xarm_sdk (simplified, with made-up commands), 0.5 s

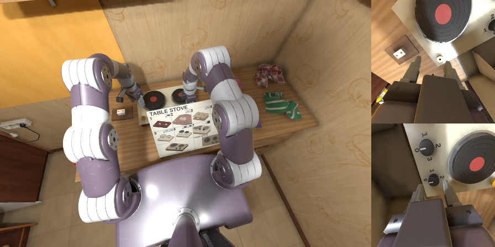R 502 -158 112, -1 0 -100, 100 0 -1, 50. L 546 135 167, 1 0 -100, -71 -70 -1, 60. Base. Camera 6 -15 824, 46 -11 -88, -23 -97 0
right.set_servo_cartesian([502.4, -157.7, 112.0, -179.5, -0.1, 89.8])
right.set_gripper_position(452)
left.set_servo_cartesian([546.2, 134.7, 167.2, -179.7, -0.6, -45.3])
left.set_gripper_position(543)
base.move(0.0, 0.0, 0.0)

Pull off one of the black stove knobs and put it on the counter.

right.set_servo_cartesian([504.3, -157.6, 72.7, -179.6, -0.1, 89.8])
left.set_servo_cartesian([546.6, 134.6, 166.9, -179.7, -0.7, -45.3])
base.move(0.1, -0.2, 0.0)
